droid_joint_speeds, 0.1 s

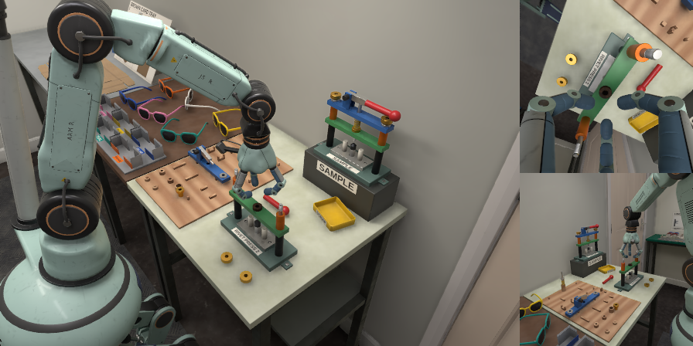R joints 25 2 115 6 53 -30, 347 -160 161, 1 0 -100, 100 4 1, 35, tips 0 -26 132, 22 13 133, -22 13 132. Torso joints 192. Base. Camera -127 -754 813, 50 61 -61, 78 -63 0

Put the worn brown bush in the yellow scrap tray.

[0.01, 0.02, 0.02, 0.00, -0.05, -0.01, 0.75, 0.000, 0.000, 0.000, 0.000, 0.000, 0.000, 0.000, 0.000, 0.000, 0.000, 0.000, 0.000, 0.00]
